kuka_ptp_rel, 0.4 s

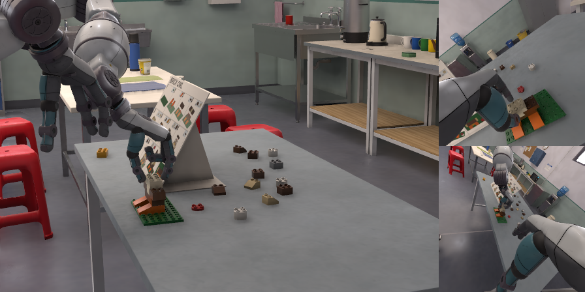R joints -16 58 61 123 -78 90 142, 386 -539 295, 1 0 -100, 66 75 0, 119, tips 21 -14 152, 30 130 154, 6 130 155. L joints 114 14 -118 114 43 -77 116, 604 -114 94, 2 0 -100, -100 -2 -2, 20, tips 21 -29 153, 23 -86 155, 9 -53 86. Torso joints 495. Base. Camera 297 -1826 554, 26 94 -22, 96 -27 -2

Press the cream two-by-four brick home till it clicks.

R: PTP_REL {A1 -0.02, A2 0.04, A3 -0.13, A4 -0.08, A5 -0.04, A6 -0.06, A7 -0.04}
L: PTP_REL {A1 1.63, A2 0.34, A3 0.64, A4 0.23, A5 0.78, A6 -0.13, A7 -0.67}
L: GRIP(21.1)
L: SET_index({index_x -1.0, index_y -1.0, index_z 0.0})
L: SET_middle({middle_x 0.0, middle_y -0.3, middle_z 2.8})
